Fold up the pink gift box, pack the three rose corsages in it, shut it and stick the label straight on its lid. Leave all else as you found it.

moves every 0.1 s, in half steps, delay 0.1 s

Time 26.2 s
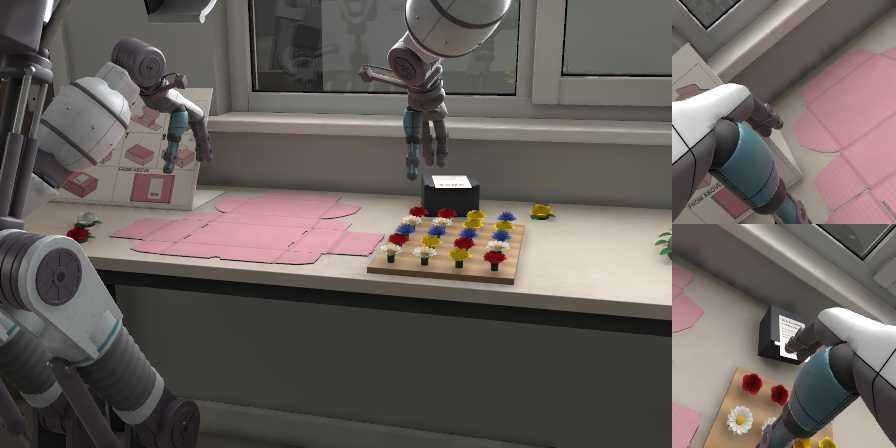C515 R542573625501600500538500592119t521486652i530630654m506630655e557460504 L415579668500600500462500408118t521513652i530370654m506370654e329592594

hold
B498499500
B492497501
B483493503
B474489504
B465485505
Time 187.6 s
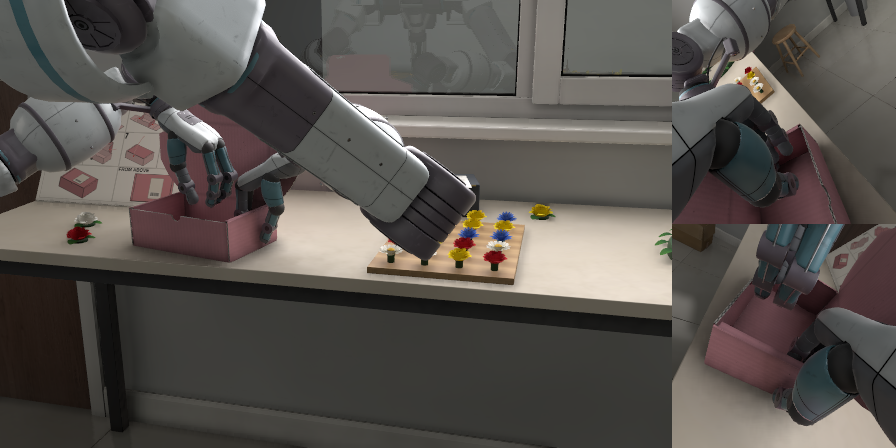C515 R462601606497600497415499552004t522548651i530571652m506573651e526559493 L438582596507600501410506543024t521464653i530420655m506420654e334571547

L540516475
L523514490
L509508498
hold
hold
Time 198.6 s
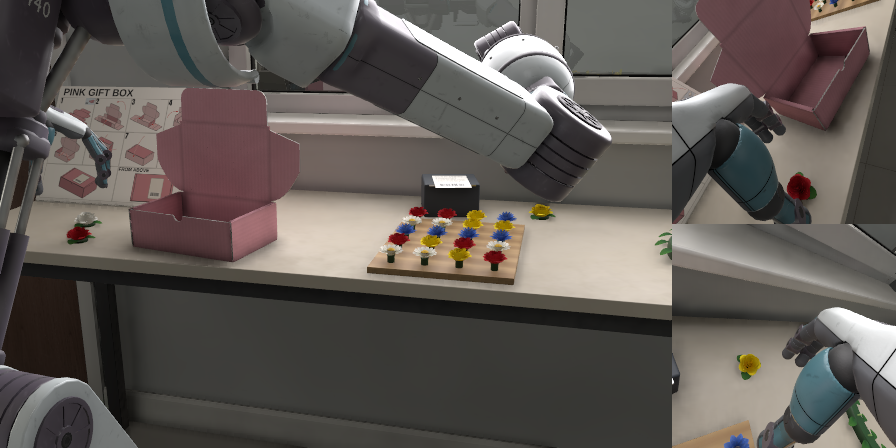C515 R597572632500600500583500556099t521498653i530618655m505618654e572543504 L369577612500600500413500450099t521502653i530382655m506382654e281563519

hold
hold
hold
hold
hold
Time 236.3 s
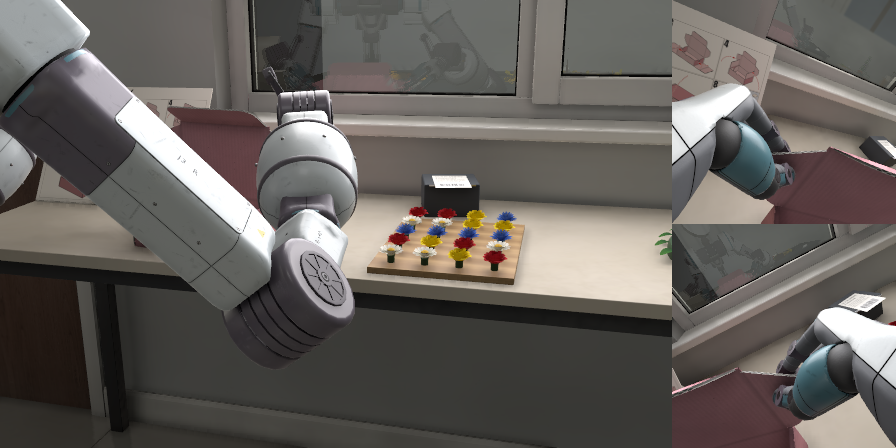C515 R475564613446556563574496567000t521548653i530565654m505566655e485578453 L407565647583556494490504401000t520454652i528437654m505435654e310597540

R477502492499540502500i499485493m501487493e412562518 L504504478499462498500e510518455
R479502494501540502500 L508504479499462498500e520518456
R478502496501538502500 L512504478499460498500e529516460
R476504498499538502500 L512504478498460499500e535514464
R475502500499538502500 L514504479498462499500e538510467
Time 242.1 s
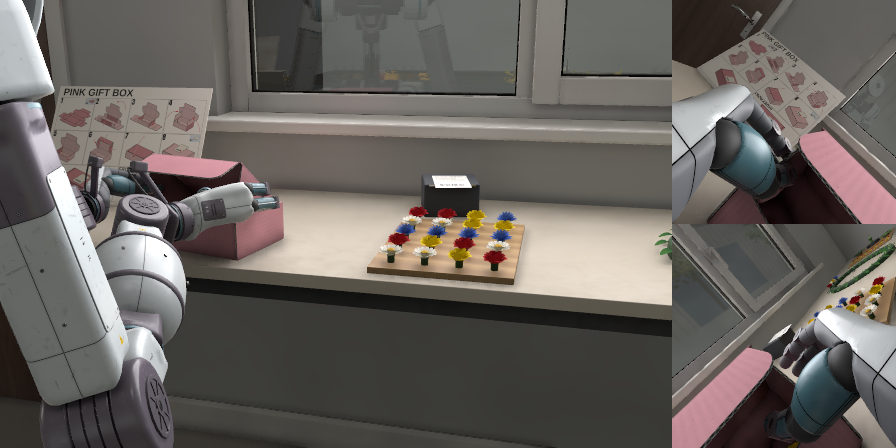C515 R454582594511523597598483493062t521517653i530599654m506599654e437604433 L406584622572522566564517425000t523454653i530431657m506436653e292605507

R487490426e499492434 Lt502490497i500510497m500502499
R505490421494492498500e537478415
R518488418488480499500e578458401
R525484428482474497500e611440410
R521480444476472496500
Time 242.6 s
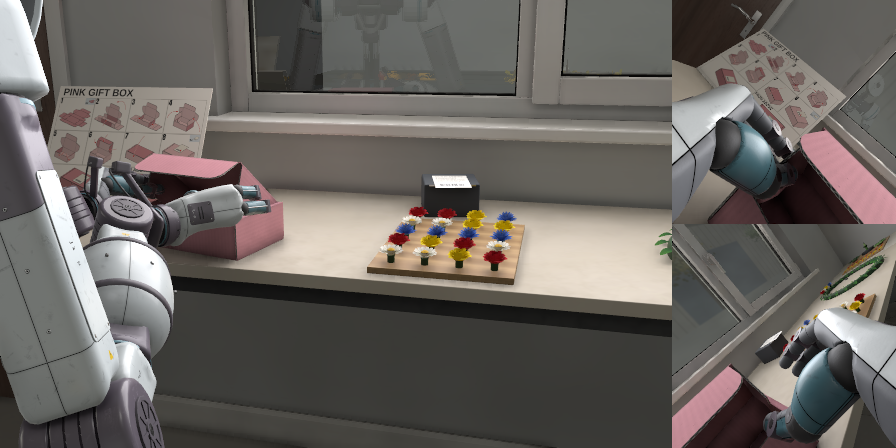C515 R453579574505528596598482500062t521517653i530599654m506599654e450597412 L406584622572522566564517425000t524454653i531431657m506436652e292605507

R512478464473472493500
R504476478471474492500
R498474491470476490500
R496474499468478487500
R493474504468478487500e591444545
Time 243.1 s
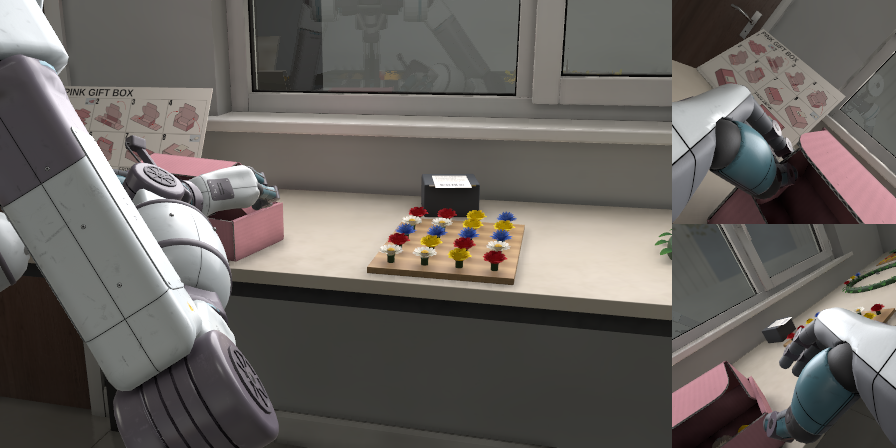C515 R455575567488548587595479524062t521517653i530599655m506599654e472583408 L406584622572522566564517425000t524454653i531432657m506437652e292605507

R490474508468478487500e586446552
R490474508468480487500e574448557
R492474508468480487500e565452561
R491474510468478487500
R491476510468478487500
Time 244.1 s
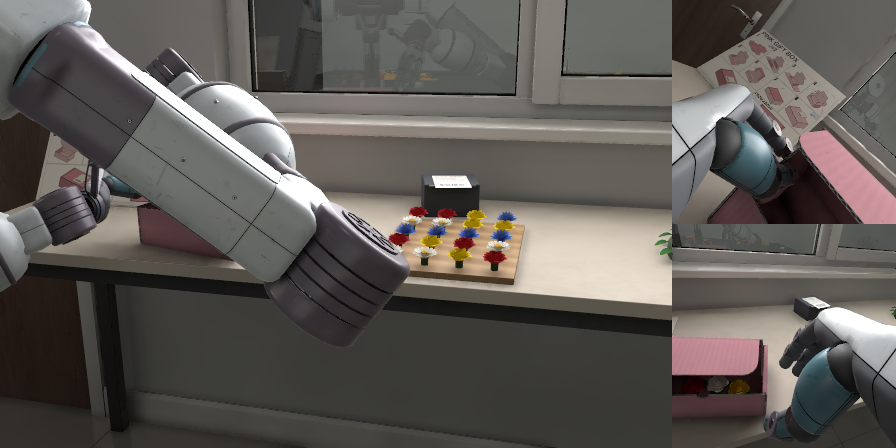C515 R449564568481589541573485567062t521516653i530599655m506599654e502562439 L406584622572522566564517425000t524454653i531432657m506437652e292605507

R489476511468480487500
R486476515468480487500
R485476519468478487500
R483478526468478487500
R481480539470480488500e492466608
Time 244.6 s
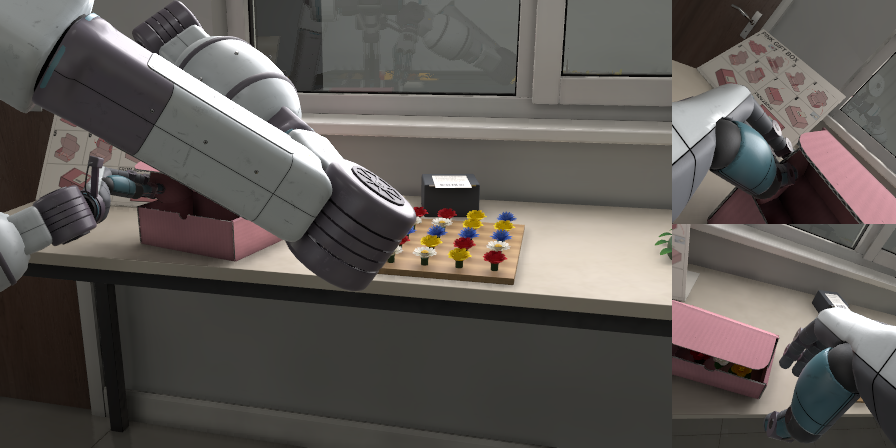C515 R446558570488599508557500582062t521516653i530599655m506599654e504554467 L406584622572522566564517425000t524454653i531432657m506437652e292605507

R475484562475484491500e492452614
R473488584481488493500e488444615
R473492600489494495500e475460607
R474498607e460482595
R474506605e456496581
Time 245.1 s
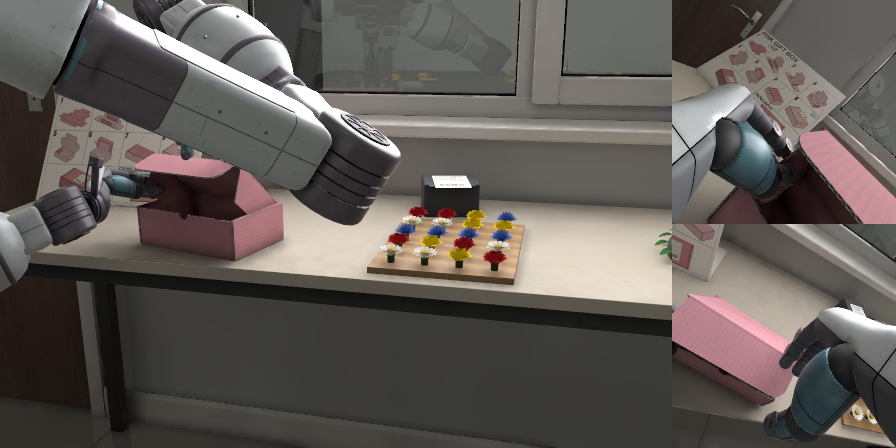C515 R441555586495599490548512587062t521517653i530599655m506599654e501545490 L406584622572522566564517425000t524454653i531432657m506437652e292605507

R477512595e457498567
R483528564499500502500e469508537 Lt500489497
R490544528499500504500e483518508
R497552503499500504500e493524488
R499546496499500502500
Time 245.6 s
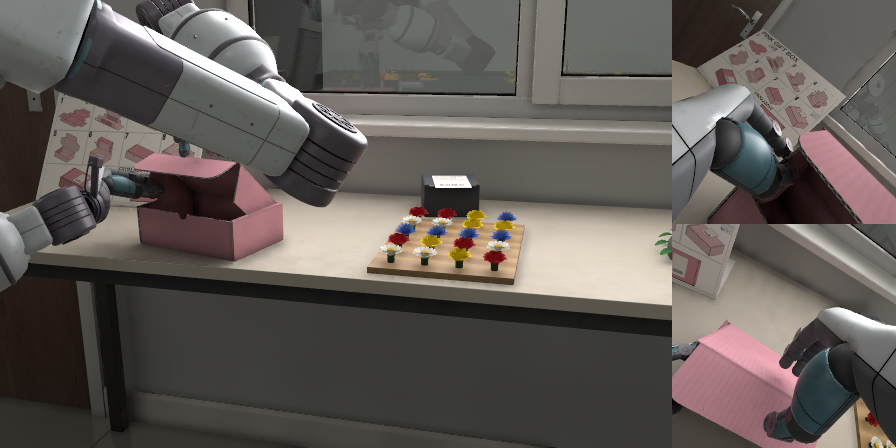C515 R435561605493599487548515587062t521516653i530599655m506599654e492546503 L406584622572522566564517425000t524454653i531431657m506437652e292605507

R499526498499500502500
R498514499
hold
Rt500501500
Rm500500501 Lt500492497i499508497
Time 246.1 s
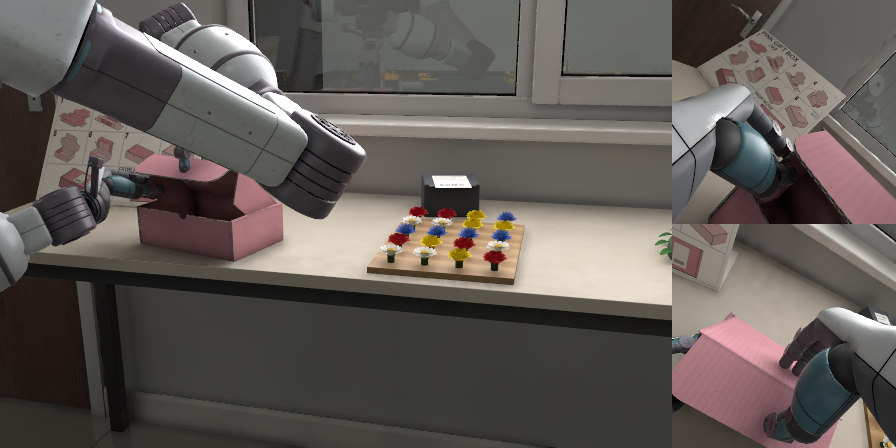C515 R435566605493599487547515587063t521516653i530599655m506599654e492547502 L406584622572522566564517425000t523454653i531431657m506436653e292605507

Lt500497499i500503499m500501500
Rt501502501 Lt500501500i500499500m500499500
Rm500500501
Lt500501500i500499500m500498500
Rt501502500 Li500499500
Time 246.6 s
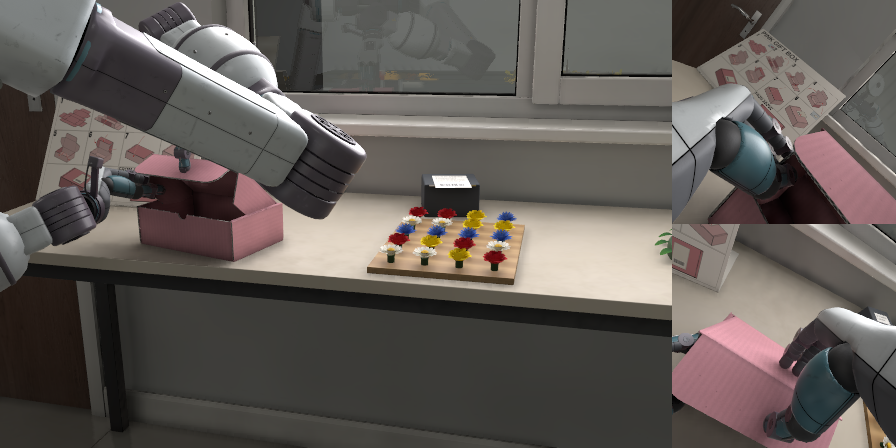C515 R435565605493599487547515587063t521516654i530599655m506599654e492547502 L406584622572522566564517425002t523456653i531430657m506436653e292605507

Lt500503500i500497500m500497500
Lt500507500i500490500m500492501
Lt499510500i499487500m500488501
Lt499511500i499489498m500486501
Rm499500500 Lt499511500i499492498m500487501
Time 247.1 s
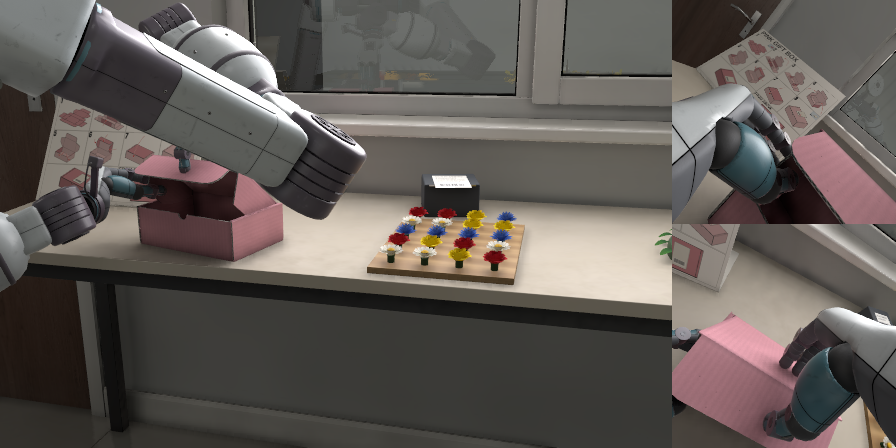C515 R435566605493599487547515587062t522517654i530599655m506599655e492548502 L406584622572522566564517425021t522464653i531419657m506425653e292605507

Rt500501499 Lt500512500i499492498m500488501
Lt500512500i500491499m500488500
Lt500512500i500490500m500488500
Lt500512500i500489500m500489500
Lt500512500i500489500m500489500
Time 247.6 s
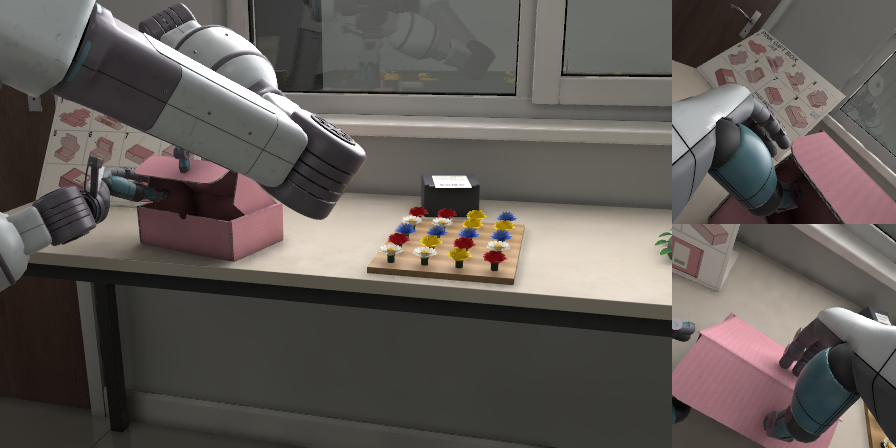C515 R435566605493599487547515587062t522517653i530599655m505599655e492548502 L406584622572522566564517425055t521481653i530406654m506405654e292605507

Rm501500499 Lt500511500i500489500m500489500
Lt500511500i500489500m500489500
Rm501500500 Lt500511500i500489500m500489500
Lt500512500i500489500m500489500
Rt499500500 Lt500512500i500489500m500489500
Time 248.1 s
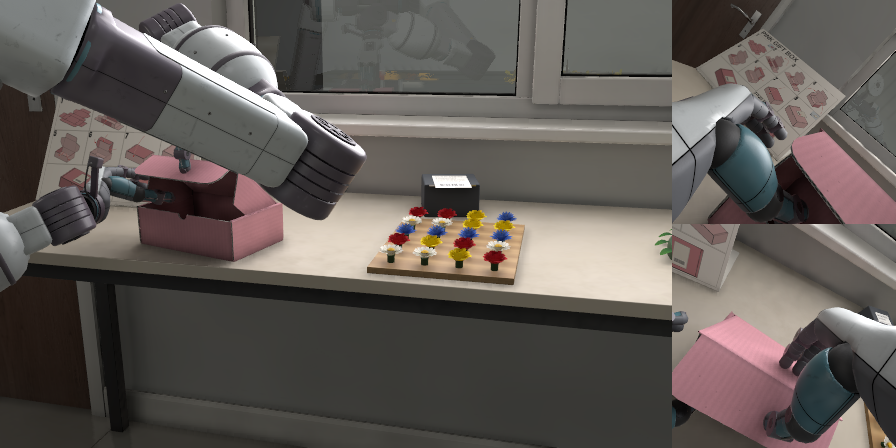C515 R435566605492599487547515587062t522518653i530599655m506600654e492548502 L406584622572522566564517425090t521499653i530388654m506388654e292605507

Rt499500501 Lt500510499i500491500m500489500
Rt499499501m500499500 Lt500505500i500494500
Lt500501500i500497500
Lt500499500
Lt500498500
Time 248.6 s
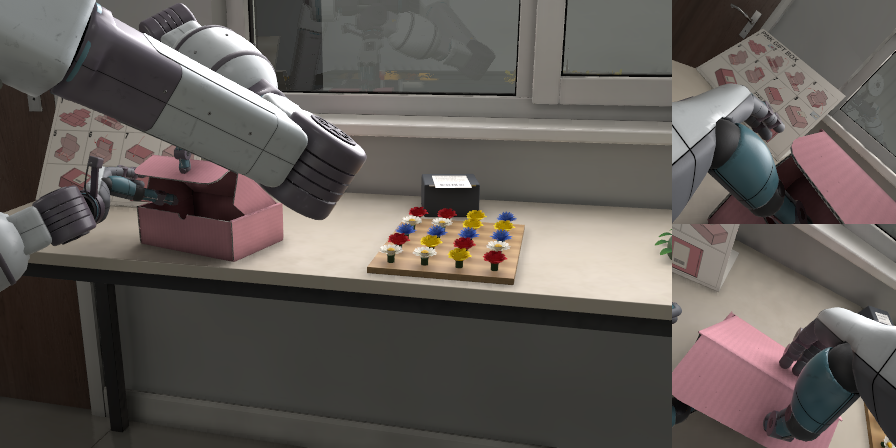C515 R435566605492599487547515587062t521517654i530599655m506600654e492548502 L406584622572522566564517425113t521510653i530376654m505376654e292605507

hold
hold
L499500498
L486496482500506500500e468494498
L471492463500510500500e436488491
Rt500500499m499499500 L449490451500512500500
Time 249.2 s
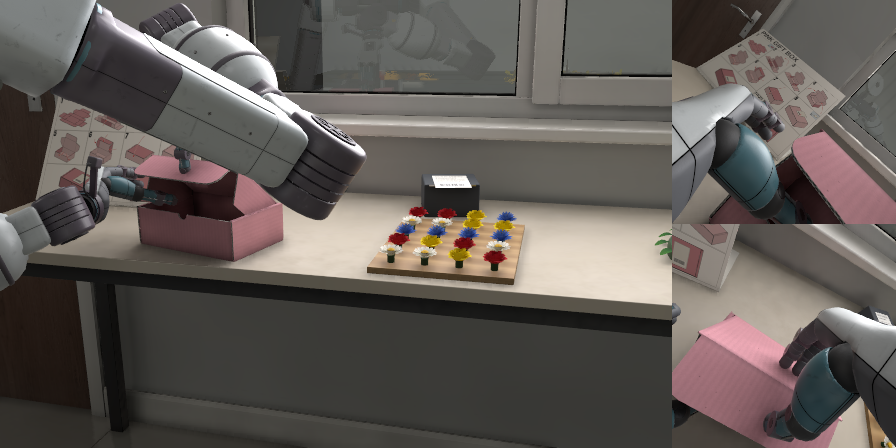C515 R435566605492599487547516587063t521516654i530599655m506599654e492548502 L405583619574522564562517423111t521508653i530376655m505376654e285604507

L434490451499512502500
L422490465497518510500e373456503
L421488479494526515500e348430542
L431486494493530519500e348410573
L445486506494530523500e365398588
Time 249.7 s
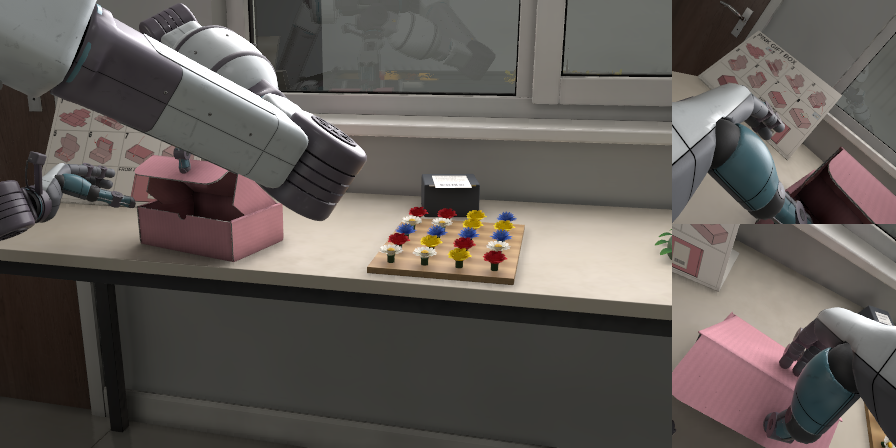C515 R435566605492599487547515587063t521516653i530599655m505599654e492548502 L387581609581530551547518414112t521508653i530376655m505376654e253591511

L464490517497530526500e390394601
Rm501499500 L477492525501530529500
Rm501499501 L488494530502528530500
Rt500501501 L493494533502528530500
L498494537504528530500
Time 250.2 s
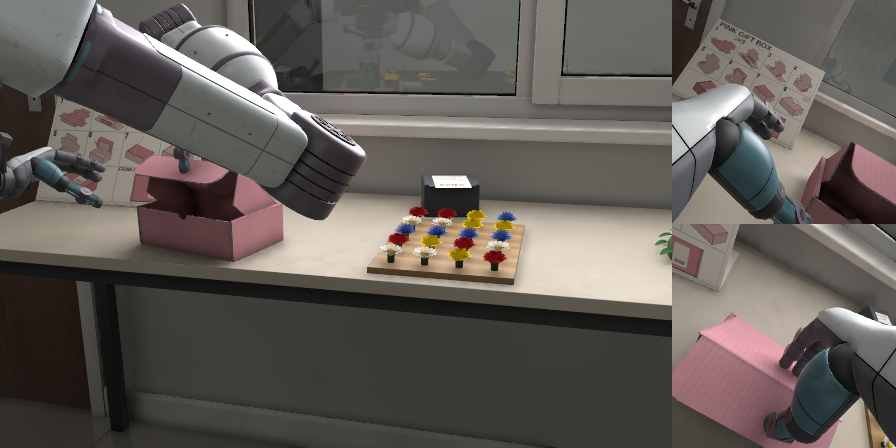C515 R435566605492599487547515587062t521516653i530599655m506599654e492548502 L380579613582547531522525406112t521508653i530376655m505376654e235570531

L498494539504528530500
L498494537504526530500
L500494537505526528500
Rm500500499 L501494535505526528500
L500496537504528530500
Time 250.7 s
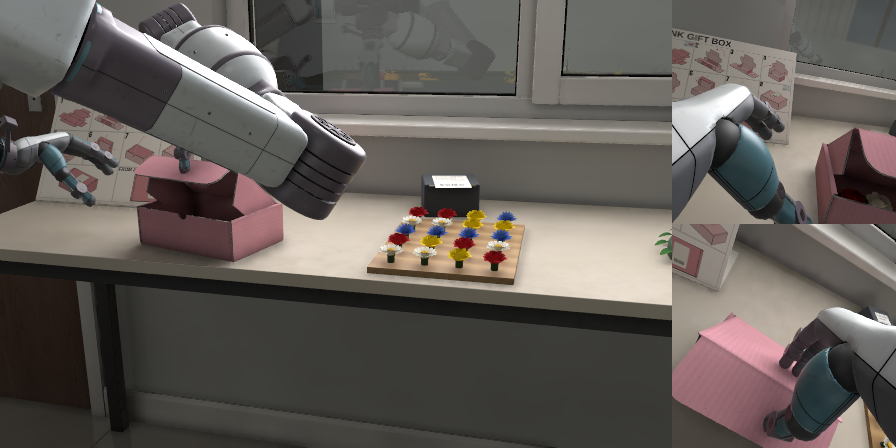C515 R435566605493599487547515587062t521517654i530599655m506599655e492548502 L380579622573567515492531405112t521508653i530376655m505376654e229547553

Rm500501499 L500494537504528530500
Rt501501499 L502494538502528530500
L503496536503526528500
L505494535505528528500
L510496534505530528500
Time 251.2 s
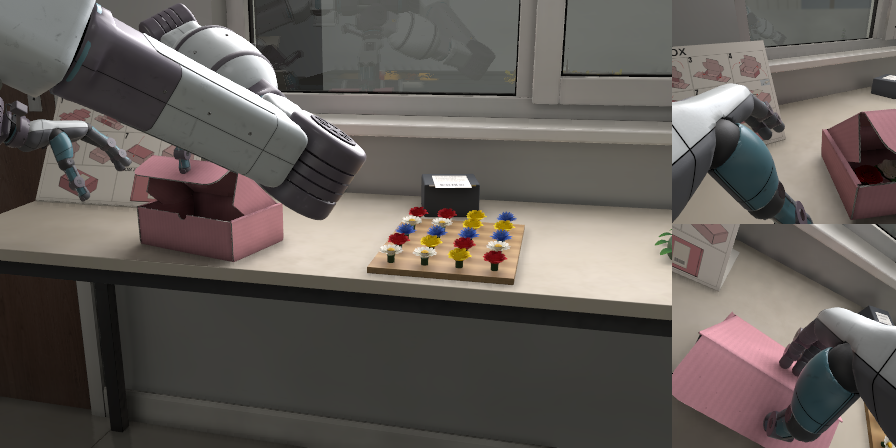C515 R435566605492599486547516587062t521517653i530599655m506599654e492548502 L379578631556583503462528412112t521508653i530376655m505376654e231528568

L514496533505530526500
L518498532504532524500
L521498530504534522500
Rt500500501 L527500530506534518500e548478546
L532502527506536516500
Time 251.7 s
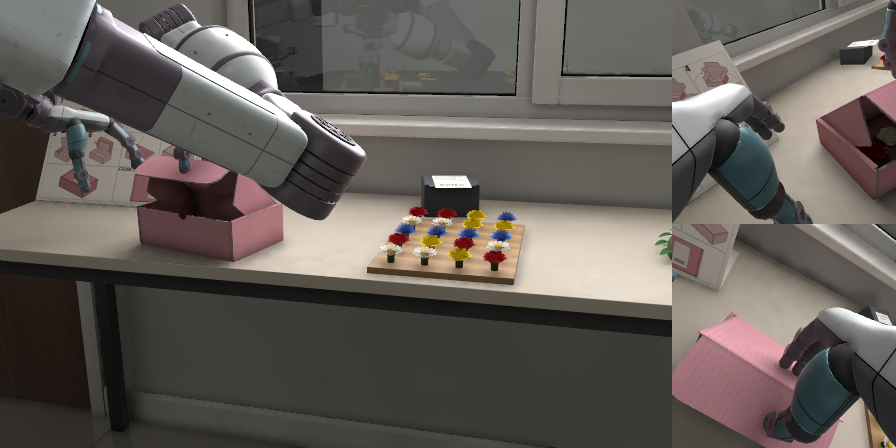C515 R435566605492599486547516587062t522517653i530599655m506600654e492548502 L382578639536593494435521427112t521508653i530376655m505376654e240520580

L538502527505536514500
L539502523503536511500
L527502514502524507500
hold
hold
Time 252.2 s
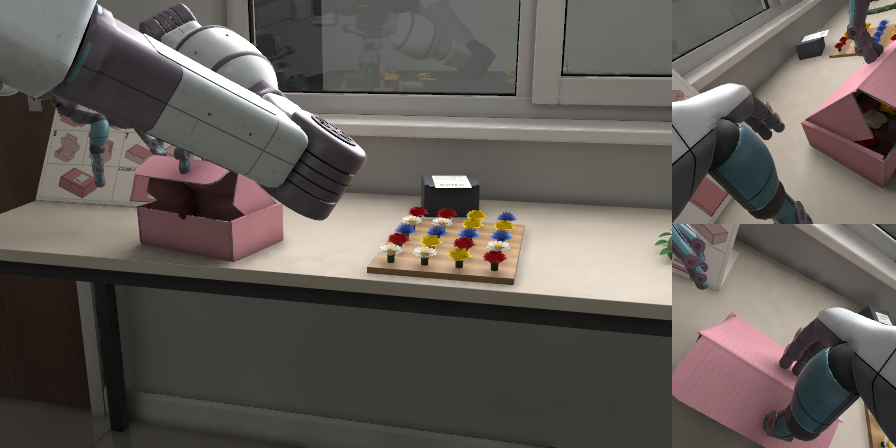C515 R435566605492599486547516587062t522517654i530599655m506600654e492548502 L390579645523597489414515451112t521508653i530376655m505376654e253518589

hold
Rt500500499
hold
L507502504500504500500
Rm500500501 L524502511501518502500
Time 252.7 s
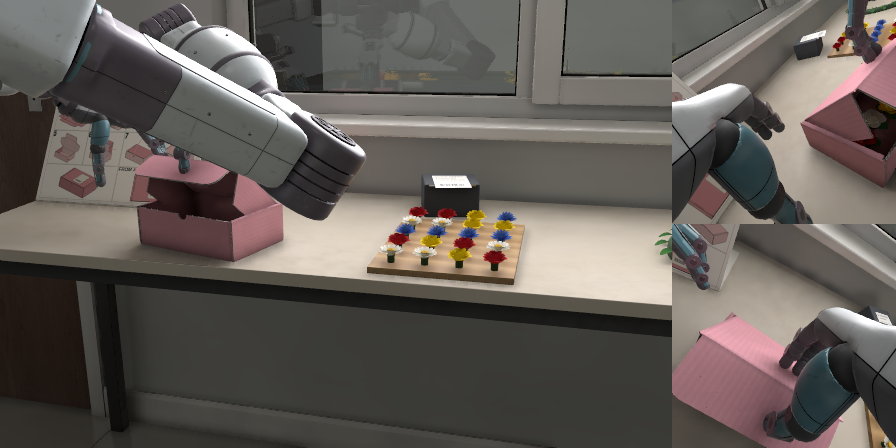C515 R435566605492599486547516587062t522517653i530599655m506600654e492548502 L390579644523597489414515450112t521508653i530376655m505376654e253518589

L541502517503532505500
L553502520502538507500
Rm500499500 L554504523502538507500
Rt500500501 L552504522502538507500
Rm500499500 L550504522503540505500
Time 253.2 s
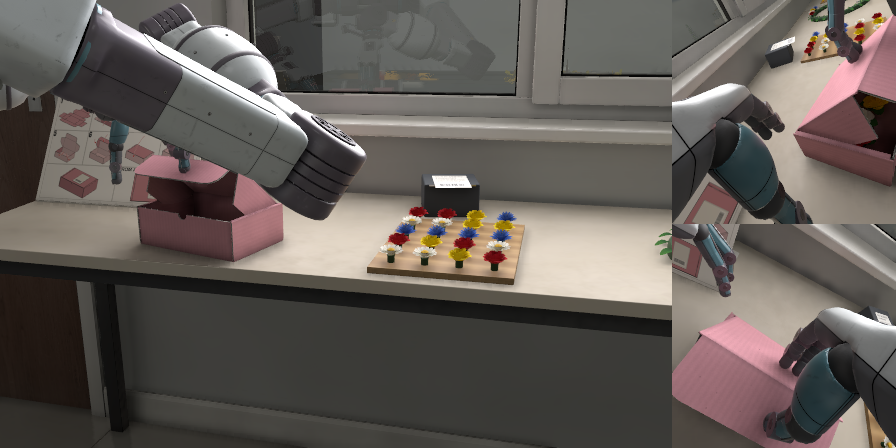C515 R435566605492599487547515587063t522516653i530599655m506600655e492548502 L400580649515598486403512477112t521508653i530376655m505376654e272523597

L551502520503540505500e596502530
Rt500501500 L551502520504538507500
L552502522504538507500
L553506520504538507500
L555506519504538507500
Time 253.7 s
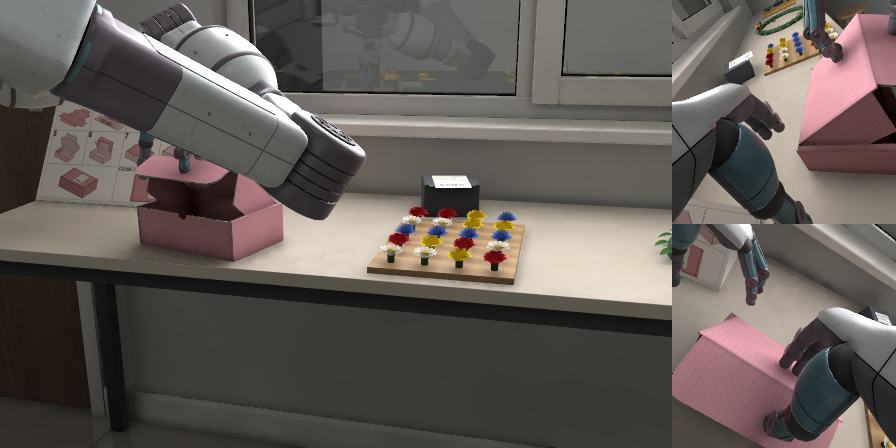C515 R435566605492599486547515587062t522517653i530599655m506600655e492548502 L413581654505599484401507512112t521508653i530376655m506376654e299523603

L560508514504538507500
L573512505504538507500
Rm500498499 L585520492504534507500
L593526471502522507500e619490488
R501502498502502499500 L590528458501510504500e589498484
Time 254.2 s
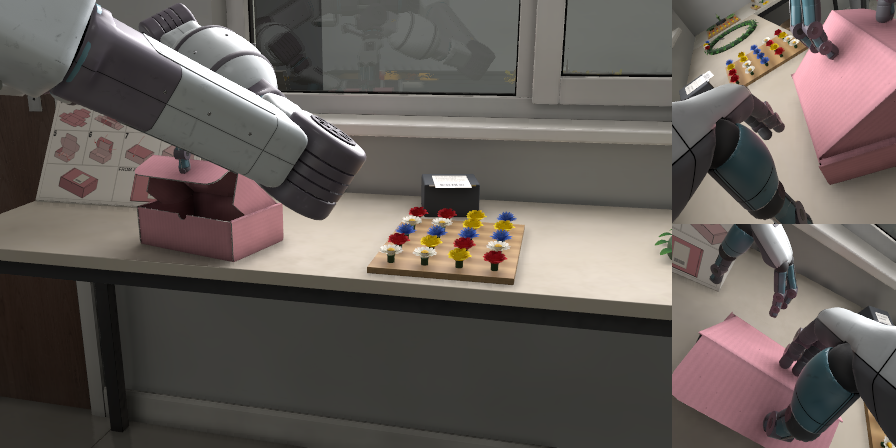C515 R435566605493599486547515587062t522517653i530599655m506600655e492548502 L428584656496599487409502541112t521508653i530376655m506376654e326522604

R502506494510504494500t499501500 L569526460501504502500
R501510490517504490500 L550520468
R503514488520504489500m500501500 L541518472
R504516493517504490500 L539518469
R508520502515504492500 L529520462
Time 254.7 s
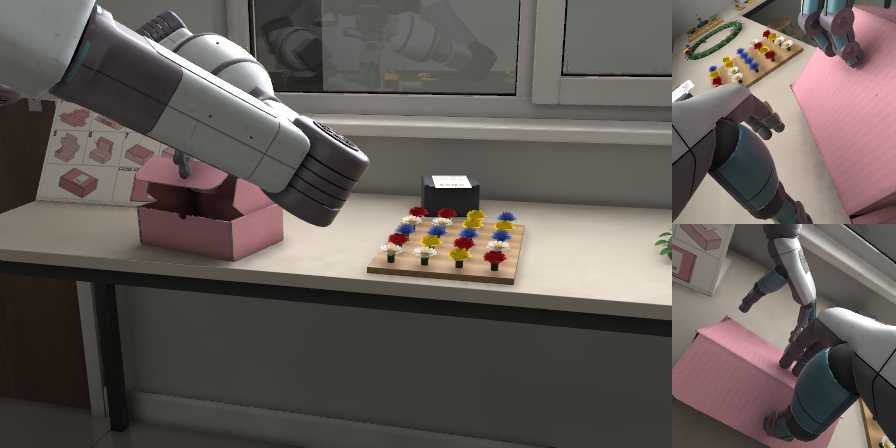C515 R436568604499600498551503586061t521517653i530599655m506599654e493550497 L446590646493599487411500546112t521508653i530376655m505376654e343523600

R510522511510502494500 L511522457
R512524518t499500499m500500501 L495518464e460512504
R513524522498500501500 L484512473501500498500
R516524525490500506500 L490508485
R519522530485500508500t501505500i500499500
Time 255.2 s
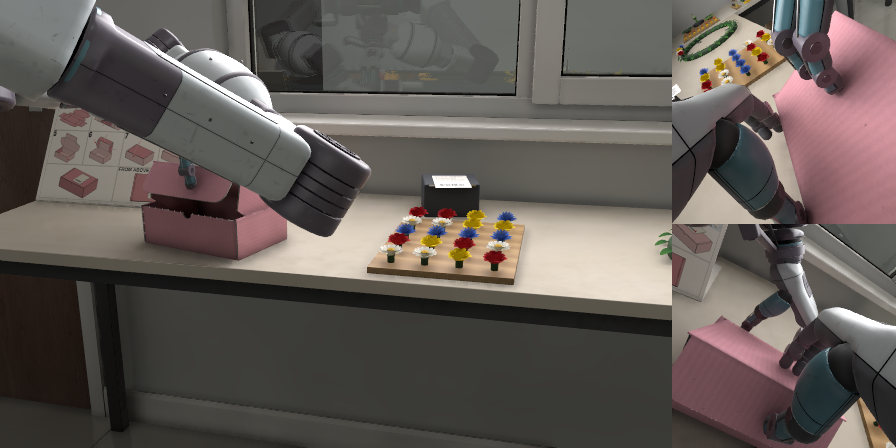C515 R438572607502600502552497586066t521513653i530599655m506600654e493552496 L448594638494599488411500546111t520508653i529376654m505376654e337526600

R520522532480500511500t501510500i500497500e493488525
R518522527482500512500i500496500m500498500 Lt502500501
R508522510497500503500t501512500 Lt503499501
R500526494512500495500t501512500 Li503500500
R494530484520500489500t501512500i500499500
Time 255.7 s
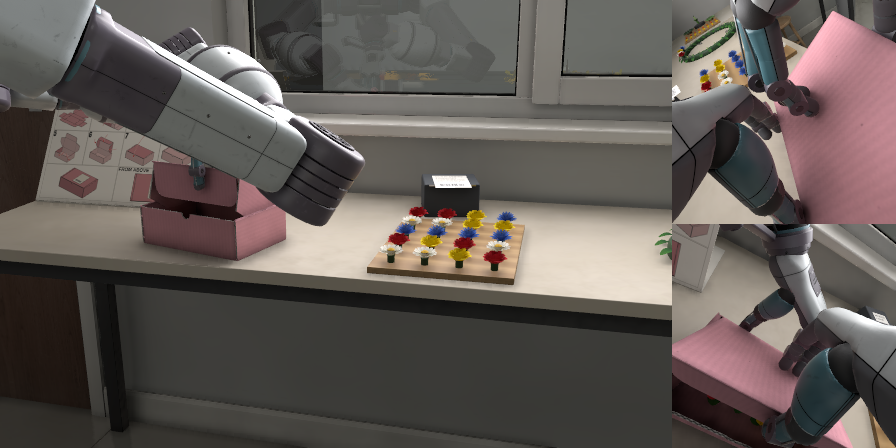C515 R441575612496600492551509585066t521511653i530596654m506598653e491550500 L447594637494599488411500545112t520509653i528376654m505376654e336527601

R493530481524502488500t501513500i500498500m500499501 Lt504499500
R489530478527502484500t501513499i500497499 Li503501501
R486526476529500483500e506526454
R484524473529500483500t501506500i500499500m500498500e506524456
R486520476524500486500e504522462
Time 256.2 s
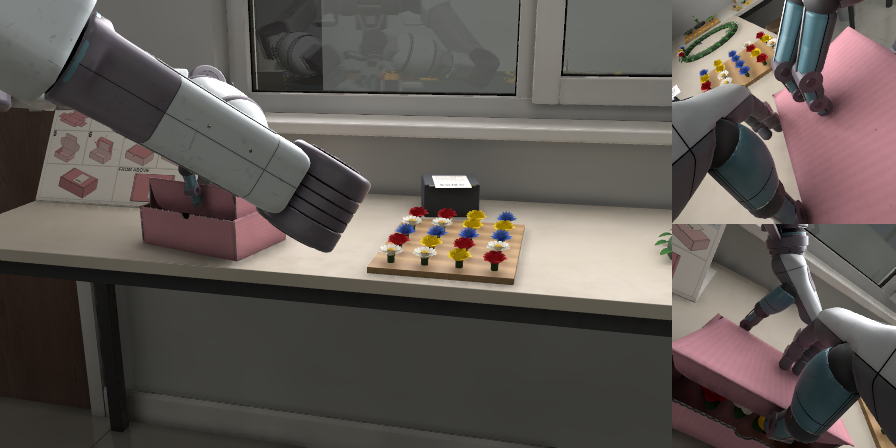C515 R439580608510598516551481584061t521517653i530596654m506601655e493556490 L447594637494599488411500545112t521508653i530375655m506376654e336527601

R492514485515500492500t500501500i500501500 Lt503499501
Rt500501500m500498500
Rt500499500i500501500 L500502500
Rt500498500
R501506502495500503500t500499500 Lt501499500
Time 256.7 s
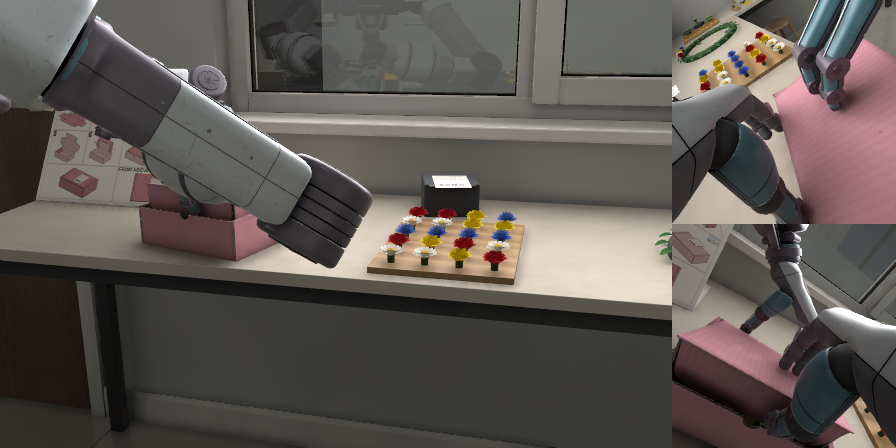C515 R437582605517595527549468581059t521519653i530597654m506600655e494559485 L447594637494599488411500546111t522508654i531376655m505376654e336527601

R503502505487500509500t500501500i500499500 Li500501500
R503500505480500513500t500501500i500499500m500501500 Lt501500500
R501504502478500513500t500501500i500501500
R498508499478500513500t500502500m500501501 Lt501500500i500501500
R497510495482500512500t500502500i500502500m500501501
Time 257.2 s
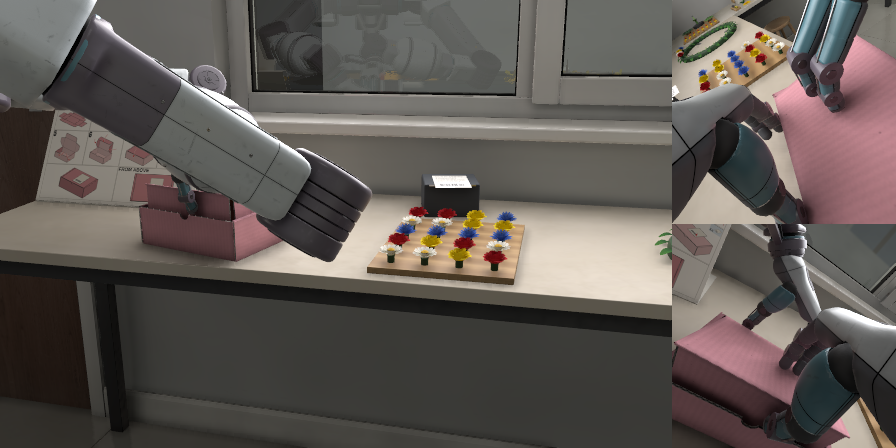C515 R437581605511598517550480584065t521514653i530598654m506601654e493558488 L447594637494599488411500546111t522508653i530376655m506376654e336527601

R497510495485500510500t501500500i500504500m500503501e500492508
R498514493487500509500t501494500i500507500m500507500
R497514495488500507500t501492500i500508500m500508500
R497518495490500506500t500494500m501508500 Lt500499500
R500516500490500506500
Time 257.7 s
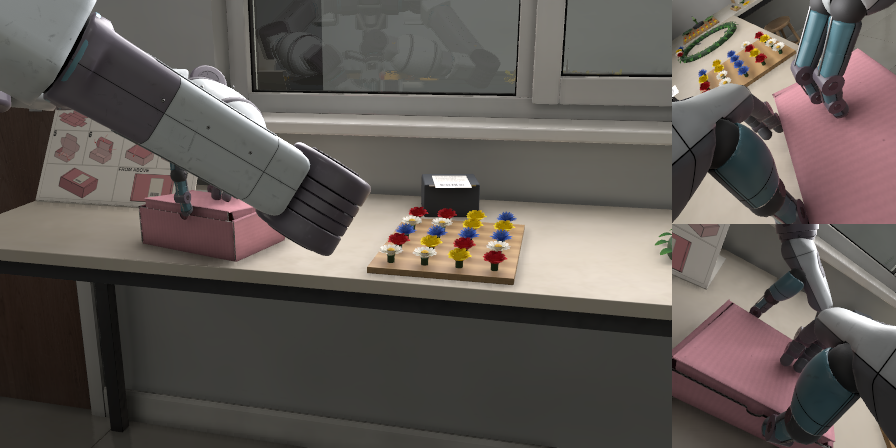C515 R436583603503600506551493586076t522510653i530606654m506608654e493557490 L447594637494599488411500546111t522508653i530377655m505376654e336527600

R500514500492500506500 Li500499500
R499512502495500505500
R500514500m500503501 Lt500500501
R500518500
hold
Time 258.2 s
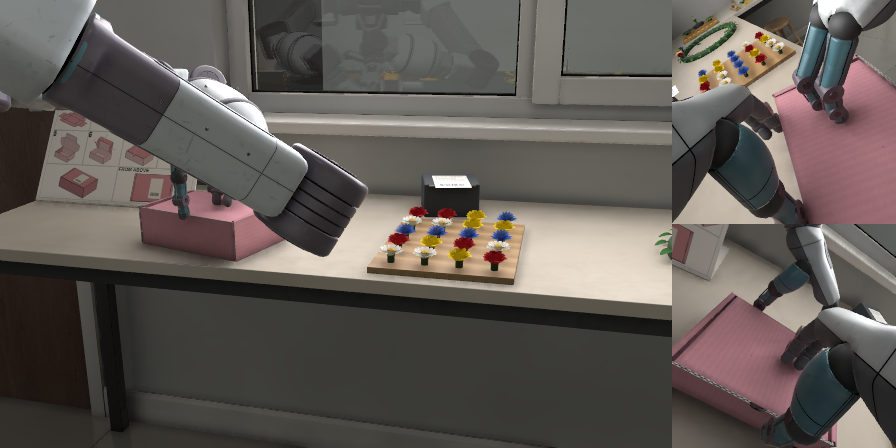C515 R436585603501600502552498586081t521508653i530608654m506611654e492557490 L447594637494599488411500546111t521508654i530376655m505376654e336527600

R500516500495498503500 Lt501501500
Lt501499500i500502500m500502500
Lt500495501i500504501m500503500
R499512502m500502502 L503496505t500494501i500505501
R499500502 L510480517i500502501
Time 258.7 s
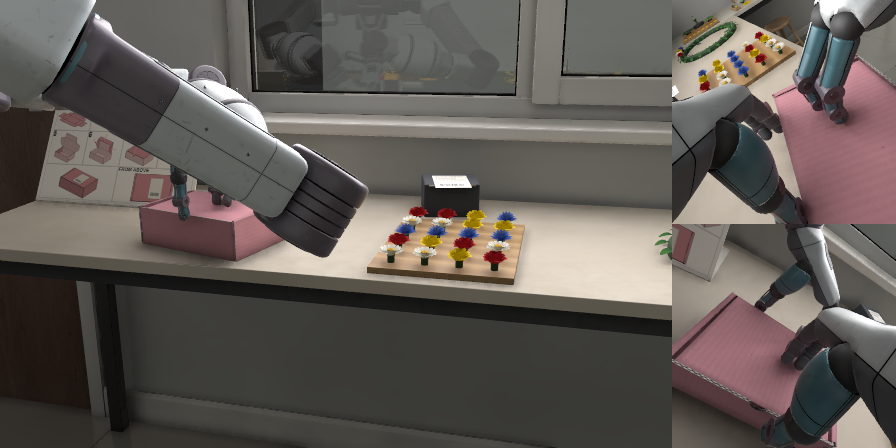C515 R436585603501600502551497586082t521507653i530608654m506611654e492557490 L447594636494599488411500546108t521507654i529378655m506377654e336527600

R501486502 L514460524t500504499i500497499m500498500
R501470502m500501501 L510436517
R502458501m500498500 L502424507t500505499
R499458498m500496499e506480516 L498428499
R498468499 L498450499
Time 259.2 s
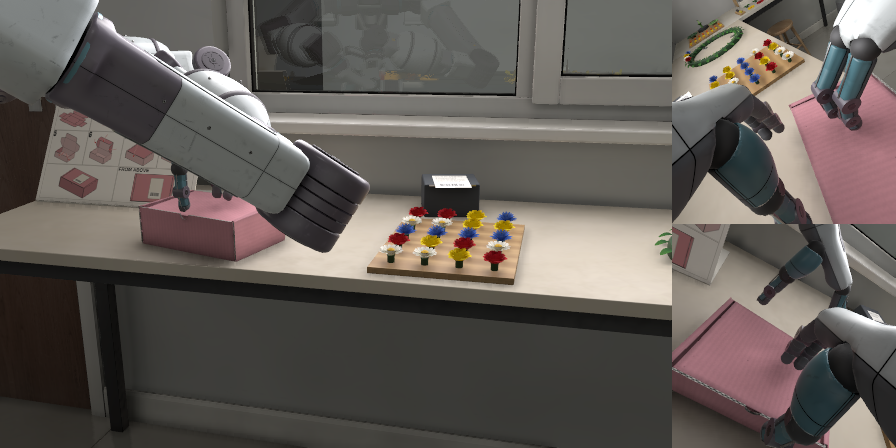C515 R436580603500600500551500586082t521507653i530608654m506612656e492555492 L449582640494599488411500546110t521507653i529377655m506376654e339521602

R500484500 L500474500
hold
hold
hold
hold
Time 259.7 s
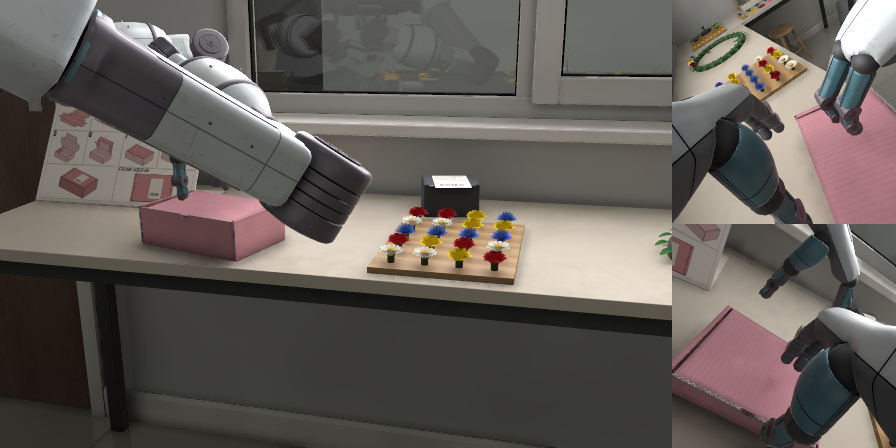C515 R436576603500600500551500586081t521507653i530608654m506609655e493553494 L449576640494599488411500546111t521508653i529376654m506376654e338519603

hold
R499500502
hold
hold
hold
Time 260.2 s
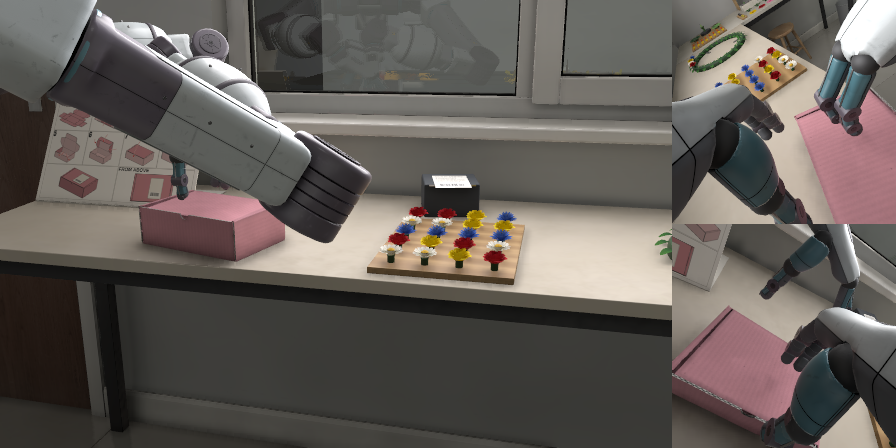C515 R435576603500600500551500586081t521507653i530608654m506609655e493553494 L449576640494599488411500546111t521508653i529376654m506376654e338519603

hold
Rt500497501i499505501m500490498
Rt500490501i496512501m500471485
Rt500483500i493516500m502451459
Rt500483498i493514498m502460450
Ri496509498m502478457
hold
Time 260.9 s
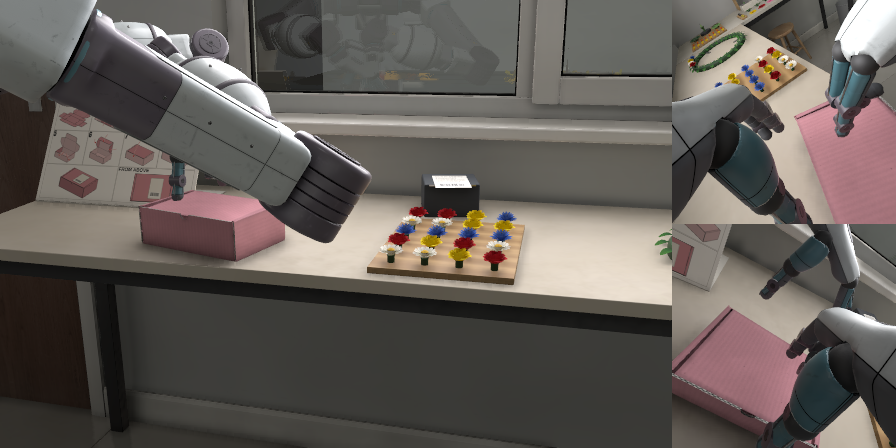C515 R435576603500600500551500586081t521491653i523625654m507561616e493553494 L449576640494599488411500546111t521508653i529376654m506376654e338519603

Rm501498491
hold
Rm500500498
Rm500500499
B501498500
B503494500
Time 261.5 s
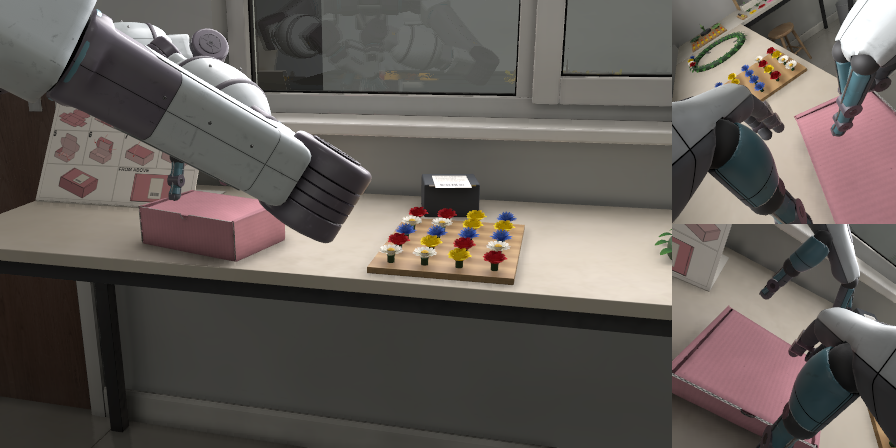C515 R435576603500600500551500586084t521487652i522628653m508555593e493553494 L449576640494599488411500546111t521508653i529376654m506376654e338519603

B505489500
B507484500
B509480500
B510476500
B512472500
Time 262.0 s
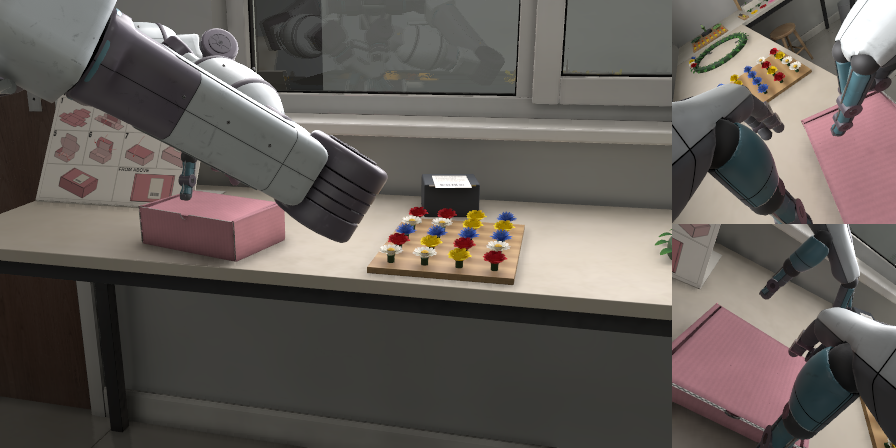C515 R442576603500600500551500586084t521486652i522628653m509555593e500553494 L455576640494599488411500546111t521508653i529376654m506376654e344519602

B513469500
B515466501
B516464500
R500500500 B517462500
B517461500
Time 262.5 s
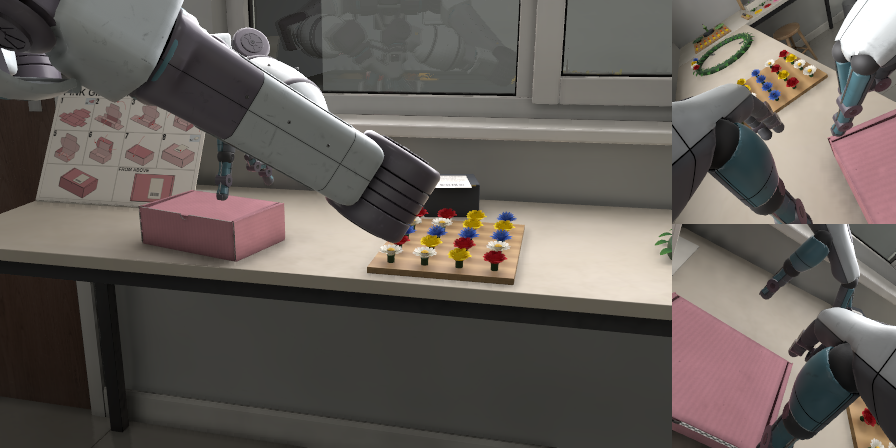C515 R462576602500600500551500586084t521486652i522628653m509555593e522553493 L475576638494599488411500546111t521508653i529376654m506376654e366519601

B517460501
B517460500
B517461500
B517462500
B517463500
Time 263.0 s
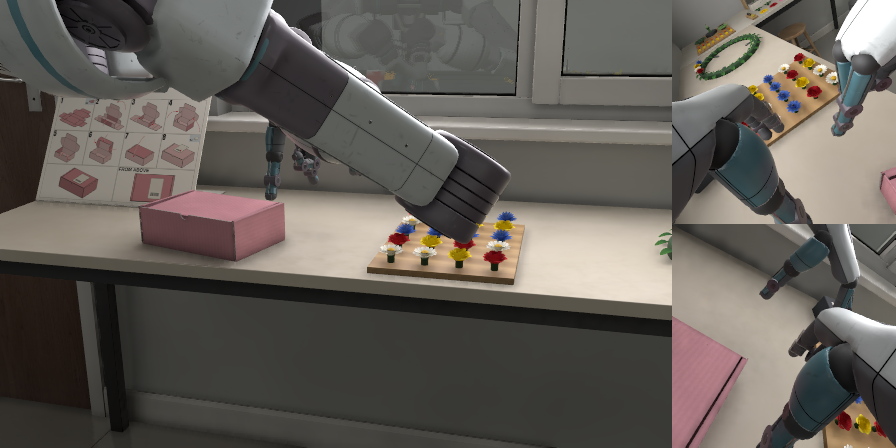C515 R484576600500600500551500586084t521486652i522628653m509555593e544553491 L497576637494599488411500546111t521508653i529376654m506376654e388519600

B516464500
B514467500
B513470501
B511474500
B510477500
